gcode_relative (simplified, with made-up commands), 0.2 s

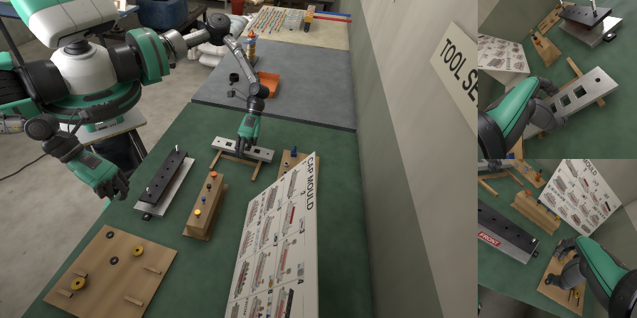R 427 -88 140, 1 -4 -100, 80 61 -1, 39, tips 15 20 124, 24 73 125, 6 73 125, -10 40 66, -22 39 60. L 389 388 29, -1 0 -100, -56 83 1, 50, tips 15 -16 125, 23 -81 125, 6 -81 125, -10 -40 59, -21 -40 53. Base. Camera 968 -104 702, -56 46 -70, 60 80 4

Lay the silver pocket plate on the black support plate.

T1 G91 G1 X0.0 Y0.0 Z0.0 A0.0 B0.0 C0.0 S38.9
T2 G91 G1 X0.0 Y-10.1 Z21.1 A0.0 B-0.2 C-3.0 S35.3
T2 M100 (little) -0.2 -0.5 -1.1
